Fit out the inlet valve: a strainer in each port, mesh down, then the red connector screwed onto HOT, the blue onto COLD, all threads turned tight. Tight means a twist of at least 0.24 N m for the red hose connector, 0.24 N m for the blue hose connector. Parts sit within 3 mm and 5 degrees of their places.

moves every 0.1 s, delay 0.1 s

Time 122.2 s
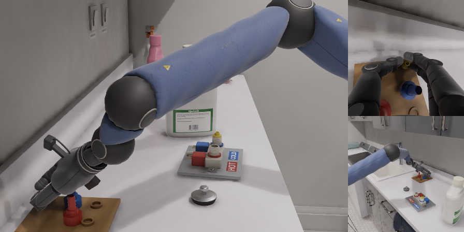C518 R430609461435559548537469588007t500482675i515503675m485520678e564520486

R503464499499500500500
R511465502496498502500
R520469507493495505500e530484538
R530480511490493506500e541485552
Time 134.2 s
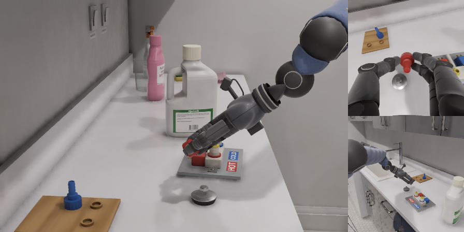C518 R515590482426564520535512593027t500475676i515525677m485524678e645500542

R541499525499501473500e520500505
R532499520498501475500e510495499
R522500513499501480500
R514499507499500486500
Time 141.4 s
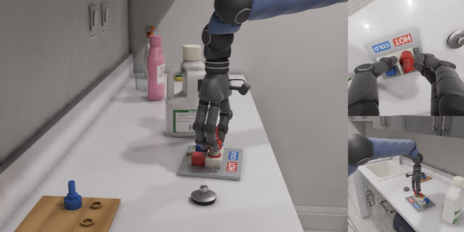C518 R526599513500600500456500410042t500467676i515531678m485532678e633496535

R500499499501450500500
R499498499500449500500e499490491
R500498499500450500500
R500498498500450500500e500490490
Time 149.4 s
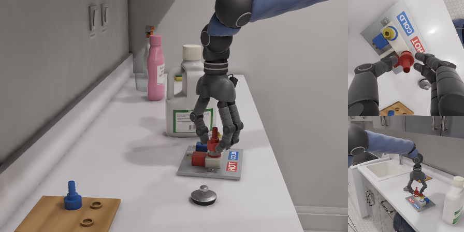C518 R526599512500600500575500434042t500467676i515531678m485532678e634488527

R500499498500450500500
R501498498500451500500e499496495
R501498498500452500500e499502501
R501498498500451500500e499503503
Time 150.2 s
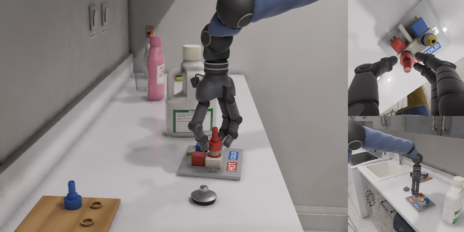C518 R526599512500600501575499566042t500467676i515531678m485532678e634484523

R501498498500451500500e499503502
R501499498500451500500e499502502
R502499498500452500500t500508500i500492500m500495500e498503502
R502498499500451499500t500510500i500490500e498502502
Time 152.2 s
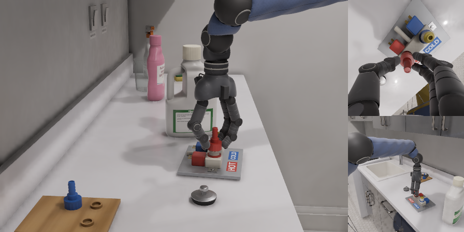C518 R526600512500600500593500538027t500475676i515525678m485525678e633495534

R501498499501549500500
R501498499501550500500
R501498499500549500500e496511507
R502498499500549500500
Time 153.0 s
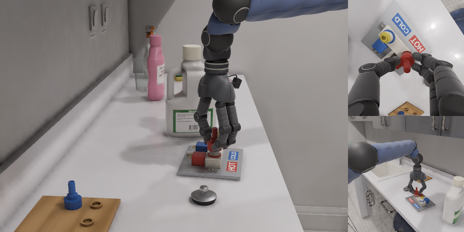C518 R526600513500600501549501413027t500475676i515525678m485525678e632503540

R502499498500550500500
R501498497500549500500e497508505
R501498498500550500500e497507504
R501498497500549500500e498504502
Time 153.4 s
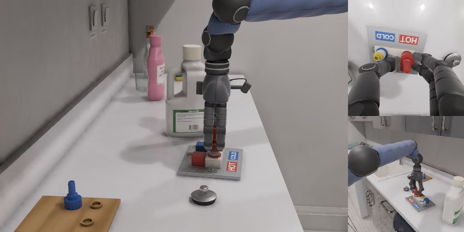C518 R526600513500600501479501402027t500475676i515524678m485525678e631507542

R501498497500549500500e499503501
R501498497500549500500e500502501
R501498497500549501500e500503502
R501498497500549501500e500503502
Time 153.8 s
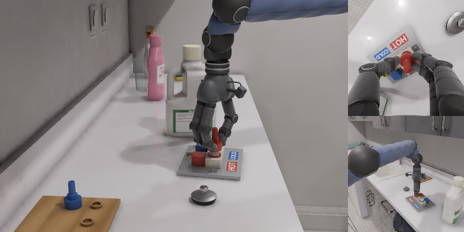C518 R527600513500600501425501433027t500475676i515524678m485525678e631507542

R501498497500550500500e499502501
R500498497500550500500e498502501
R500498497500549501500e499503502
R500498497500549501500e500503502
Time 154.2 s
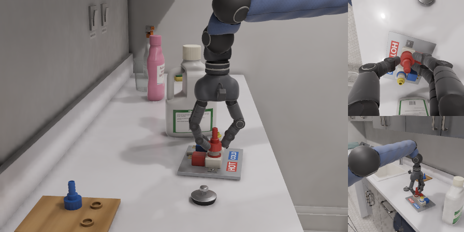C518 R527600512500600501400500509027t500475676i515524678m485525678e631507542

R500498497500549501500e499502501
R500499498500542500500t500511496i500492498m500491497e499501500
R500498498500522500500t500502500i500499500m500498500e500497498
R501498498500505500500t500499500i500501500m500501500
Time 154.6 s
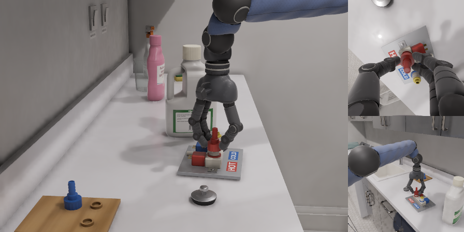C518 R527600512500600500425500566027t500475676i515525678m485525678e631507542

Rt500498500i500502500m500502500
R501499499500490501500t500496500i500503500m500503500e501499499
R501499499500472500500t500494500i500505500m500505500
R501498499500458500500t500494500i500505500e501495497
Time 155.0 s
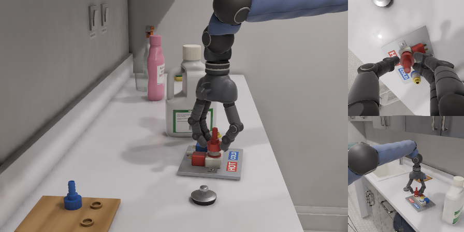C518 R527600512500600500419500558034t500472677i515528678m485528678e631505541

R501499500500453500500i500503500m500502500
R501499500500451500500e501494496
R501498500500451500500
R500497499500451500500e501492494
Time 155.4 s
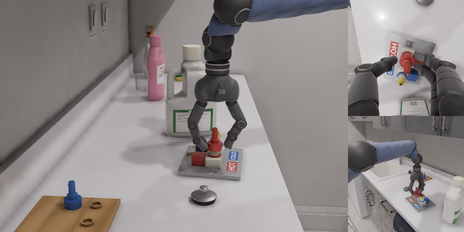C518 R527600512500600500400500493042t500467677i515532678m485532678e632502539

R500498499500451500500
R500499499500451500500e500492494
R500499500500451500500
R500498499500451500500
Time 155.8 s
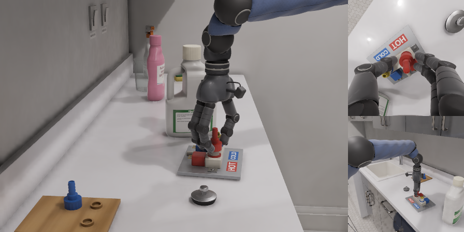C518 R526600513500600500430500429042t500467677i515532678m485532678e633498537

R500499499500452500500e500492493
R500498499500450500500
R500498498500449500500e500490491
R500498498500449500500
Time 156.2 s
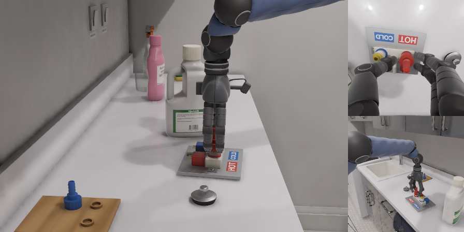C518 R526600513500600500495500400042t500467677i515532678m485532678e633494533

R500498499500449500500e499490491
R500498499500449500500
R500499498500449500500e499490489
R500499498500449500500
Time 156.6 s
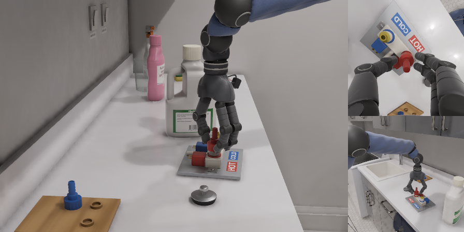C518 R526600513500600500557500418042t500467677i515532678m485532678e634489529

R500498497500450500500e500489488
R500498497500451501500
R500498498500451501500e499497497
R501498499500452500500e498501501
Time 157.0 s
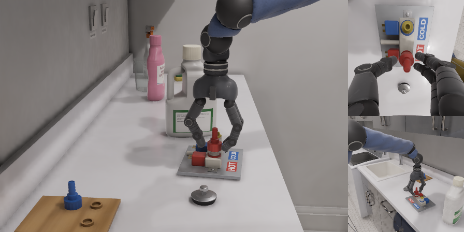C518 R526600512500600501599500487042t500467677i515532678m485532678e634484524

R501499499500452500500e497503502
R501499498500451500500e498502501
R501498497500451500500e498502501
R501498497500451500500e498502502
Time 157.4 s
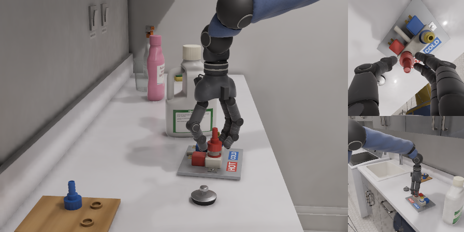C518 R526600512500600501583500555042t500467677i515532678m485532678e634484523

R501498498500451500500e498503502
R502499498500451500500e498503502
R502499498500451500500t500502500i500498500m500498500e499502502
R502498499500452500500t500510500i500495500m500494500e498502502
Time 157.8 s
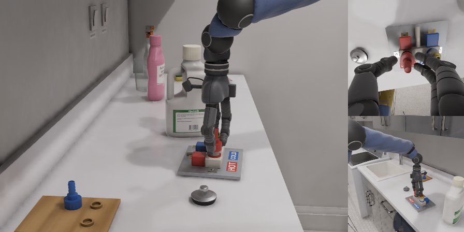C518 R526600512500600501527499596042t500467677i515532678m485531678e634484523

R501498499500451500500t500510500i500495500e498503502
R501499499500460500500t500505500i500495500m500494500
R501499499500479500500i500495500m500499500e497502501
Ri500495500
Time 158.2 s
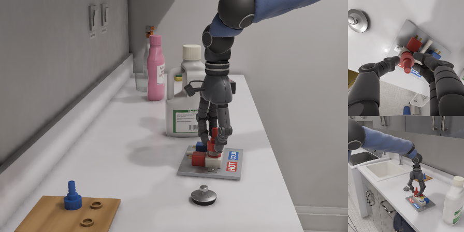C518 R526600512500600501466499594030t500474677i515527678m485527679e635484523

Rt500508498i500496499m500494499
R501499498500500500500t500515495i500492497m500489497
R501499498500509500500t500516494i500491496m500488496e497510508
R500498498500529500500i500490496m500488496
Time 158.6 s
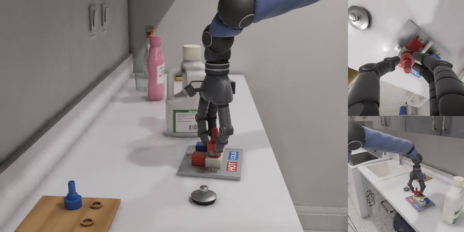C518 R526600512500600501465499594028t500475677i515525678m485526678e635484524

R500498499500545500500t500514495
R500498499500551500500t500515495i500489497m500486496
R500498499501552500500t500518493i500487496m500485495
R500498499501552500500t500520493i500485496m500483495
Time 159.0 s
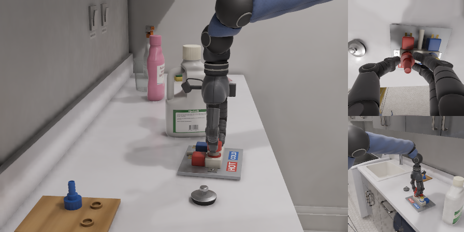C518 R526600512500600500519500598027t500476676i515525678m485526678e634490529

R501498499500552500500i500486496e496513511
R501498499500551501500
R501498499501550500500
R501498499500549500500e496512508
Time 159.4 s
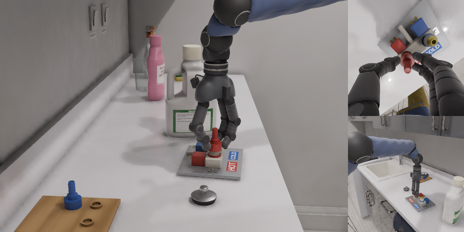C518 R525600512500600501586500551027t500475677i515524678m485525678e633495534

R501498498500549500500
R502498498500549500500
R502498498500550500500e496511507
R501498498500549500500
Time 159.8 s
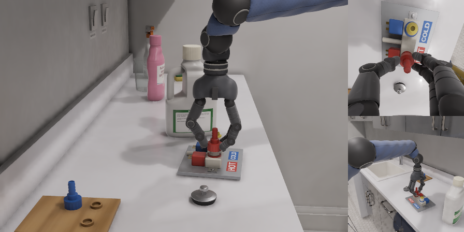C518 R526600513500600500598500481027t500475677i515524678m485525678e632499537

R502498498501549500500
R502498498500549500500e497510506
R501498498500550500500
R501498498500549500500
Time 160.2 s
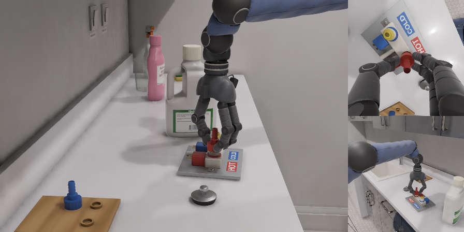C518 R526600513500600501561501421027t500475677i515524678m485525678e632503540

R501498498500549500500e497509505
R501498497500549500500
R501498497500549500500e497508504
R501498498500549500500
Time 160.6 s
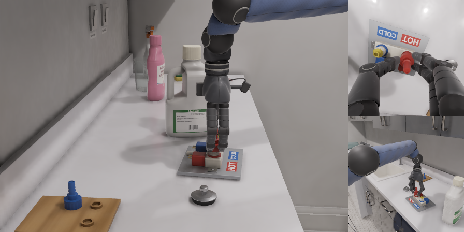C518 R526600513500600501494501400027t500475677i515524678m485524678e631506542

R501498497500550500500e498504502
R501498497500549500500e499501501
R501498497500549501500e500501501
R501499497500549501500t500520492i500488496m500485495e500502501
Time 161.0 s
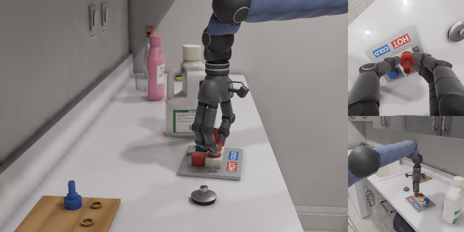C518 R527600513500600501429501429027t500475677i515524678m485525678e631508542

R501498497500549500500e499502501
R500498497500550500500e498503501
R500498498500549500500e498503501
R500498498500549501500e499502501
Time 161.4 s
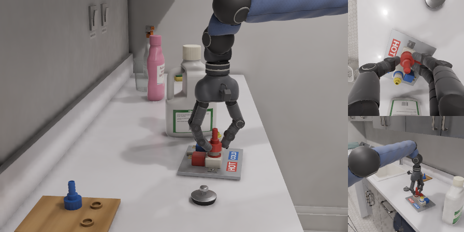C518 R527600512500600501400500494027t500475677i515524678m485525678e631508542

R500499498501549501500e499502501
R500498498501549500500e498502501
R500498498500538500500t500510497i500493498m500492498e499501500
Rt500499500i500499500m500499500e501497498
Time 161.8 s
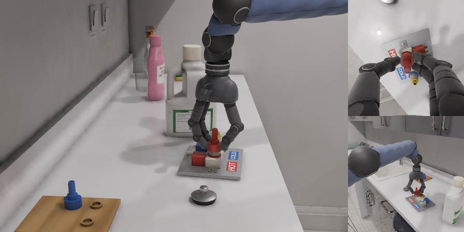C518 R527600512500600501416500554027t500475677i515524678m485525678e630508542

Rt500498500i500501500m500501500
R501498499500498500500t500497500i500503500m500503500
R501499499500487500500t500497500i500504500m500504500e501498499
R501499499500469500500t500494500i500506500m500506500
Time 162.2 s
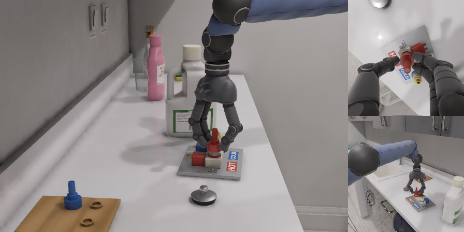C518 R526600512500600501423500564032t500472677i515526678m485527679e631506541

R501498499500456500500m500504500e502494497
R502498499500451500500t500497500
R501498499500451500500e501494496
R500499500500451500500
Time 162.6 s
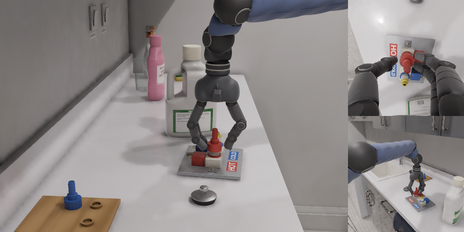C518 R527600512500600501400500507042t500467677i515531678m485532679e632503540

R500499500500451500500e500493494
R500499499500451500500
R501498499500451500500e500492494
R500498499500451500500
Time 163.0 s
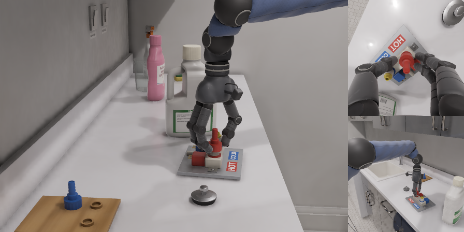C518 R526600512500600501421500439042t500467677i515532678m485532679e633500537

R500498499500451500500e499491493
R500499499500451500500
R500498499500451500500
R500498499500452500500e499491491
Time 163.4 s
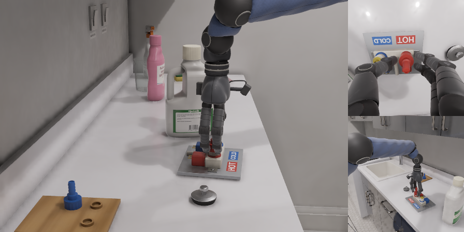C518 R526600513500600500481500402042t500467677i515532678m485532679e633496534

R500498499500451500500
R500498498501450500500
R500498498500449500500e499490490
R499499498500449500500
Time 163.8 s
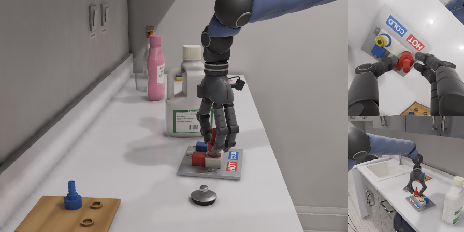C518 R526600513500600501551501414042t500467677i515532678m485532679e634491531

R500498498500449500500e499489489
R500498498500450500500
R500498498500451500500
R501499498500451500500e499496495
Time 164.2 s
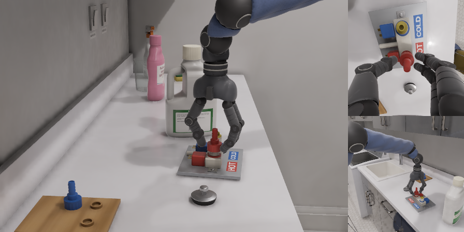C518 R526600512500600501593500462042t500467677i515532678m485532679e634486525

R501498498500451500500e499499499
R501498498500451500500e499502502
R501499498500451500500e499503502
R501499498500451500500e499502501
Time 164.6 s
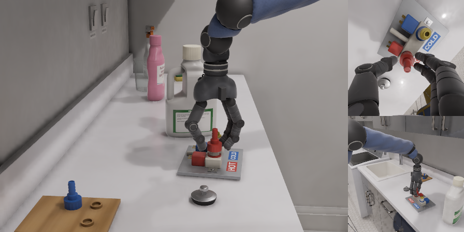C518 R526600512500600501591499541042t500467677i515532678m485532679e634484524

R501498498500452500500e499502501
R501498497500451500500e499502502
R502499498500451500500e499502502
R502498499500451500500t500503500i500497500m500496500e498502502
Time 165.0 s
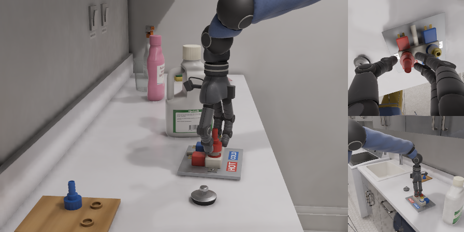C518 R526600512500600501550499587042t500467677i515532678m485532679e634484523

R502498499500452499500t500506500i500494500m500493500e498503502
R501499498500451499500e498503502
R501499498500462500500t500506500i500494500m500493500
R501498499500481500500t500505500i500494500m500498500
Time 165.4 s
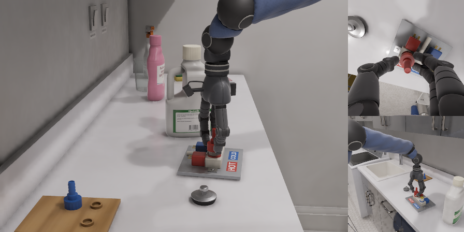C518 R526600512500600501473499596032t500472677i515527678m485527679e634484524

R501498498t500504498i500496498m500495498
Rt500511496i500492497m500490496
Rt500513495i500490496m500488496
R500498498500512500500t500517493i500486495m500485494e497512512
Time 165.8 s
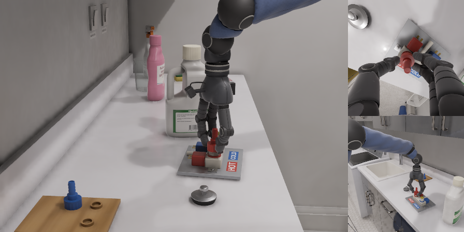C518 R526600512500600501464499593028t500475676i515526678m485525678e634483523

R500497498500532500500t500525489i500480493m500478492
R500498499500546500500t500527488i500478492m500476491
R499497498500552501500t500528487i500477492m500475491
R499497499500552501500m500476491
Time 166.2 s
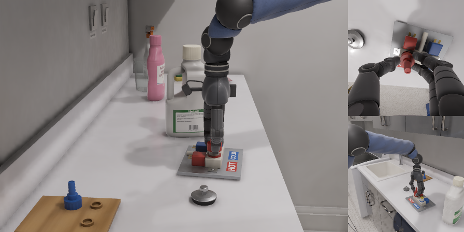C518 R526601512500600501511499599026t500476676i515525678m485524678e634488528

R500497499500551500500e496513510
R500497499500550500500
R500497499501549500500
R500497499500549500500t500526488i500478492m500477491e497512508
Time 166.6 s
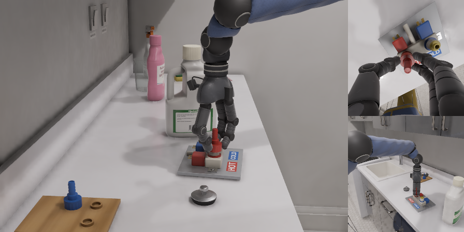C518 R526601512500600501576500565026t500476676i515525678m485524678e633494533

R501497499500550500500
R501497499500550500500
R501497499501549500500e497511508
R501497499501549500500
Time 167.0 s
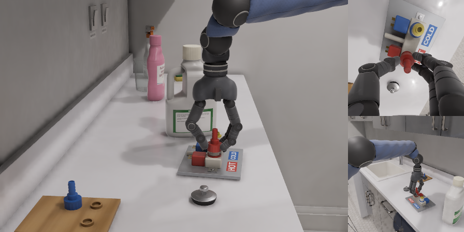C518 R526601512500600500600500499026t500475676i515525678m485524678e632499536

R501497499500550501500e498510507
R502497499500550501500
R502498499500549500500
R502498499500549500500e496510506
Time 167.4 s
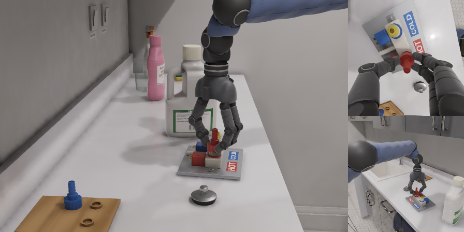C518 R526601513500600501574501433026t500475676i515524678m485523678e632502539

R502498498500549500500e498503502
R502498498500545500500e501490493
R502498498500540500500e501487491
R502498498501535500500t500529488e502487490
